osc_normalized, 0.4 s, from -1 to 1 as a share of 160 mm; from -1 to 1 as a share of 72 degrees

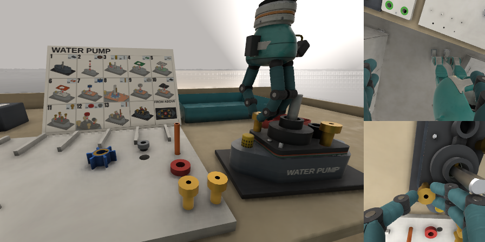R 379 -324 110, -1 0 -100, -98 18 1, 16, tips 0 -17 145, 12 16 146, -12 18 146. L 344 275 398, 0 0 -100, 0 -100 0, 126, tips 0 75 145, 12 -74 147, -12 -74 147. Base. Head -29 18. Camera 190 -45 189, 83 -45 -31, -48 -88 0

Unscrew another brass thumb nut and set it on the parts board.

[-0.007, -0.010, 0.001, -0.006, 0.003, -0.549, 0.68, 0.000, -0.040, 0.008, 0.000, 0.033, 0.007, 0.000, 0.034, 0.007, 0.000, 0.000, 0.000, 0.000, 0.000, 0.000, -1.00, 0.000, 0.000, 0.000, 0.000, 0.000, 0.000, 0.000, 0.000, 0.000, 0.000, 0.000, 0.000, 0.000, 0.000]
